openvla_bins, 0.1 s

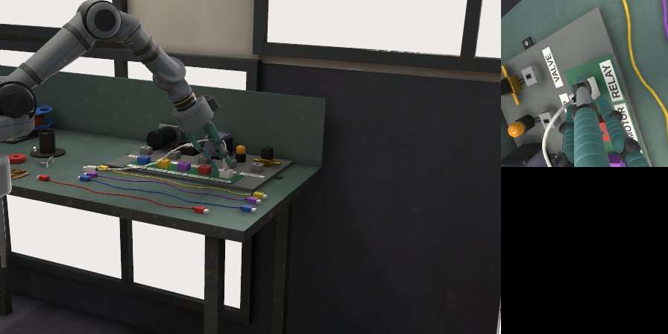R -82 -15 1770, 45 78 44, -4 51 -86, 36. Base. Camera 555, 3 -96 -29

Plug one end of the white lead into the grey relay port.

128 129 127 128 114 124 73 128 128 128
